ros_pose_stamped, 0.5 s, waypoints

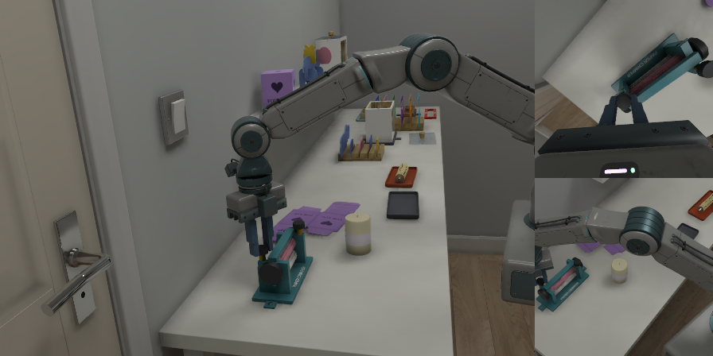R 599 372 107, -1 0 -100, -43 -90 0, 24. Base. Camera 121 1201 543, 46 -84 -30, -89 -45 -8
pose: {position: {x: 0.5989, y: 0.3722, z: 0.1069}, orientation: {x: 0.976, y: -0.218, z: -0.003, w: 0.001}}
gripper: {position: 0.0237}
base: {forward: 0.0000, left: 0.0000, turn_left: 0.000}

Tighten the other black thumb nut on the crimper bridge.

pose: {position: {x: 0.5988, y: 0.3723, z: 0.1077}, orientation: {x: 0.712, y: -0.702, z: 0.002, w: -0.004}}
gripper: {position: 0.0000}
